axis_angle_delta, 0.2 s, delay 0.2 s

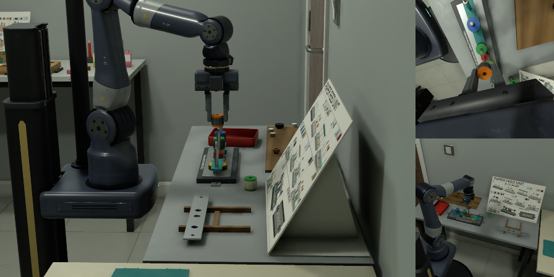R 370 -130 146, 0 0 -100, 100 -1 0, 31. Base. Camera 464 -1880 570, -7 96 -27, 100 6 -2

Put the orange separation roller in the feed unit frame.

position: 0.1 0.0 -0.7; gripper: 0.1
base: 0.0 0.0 0.0
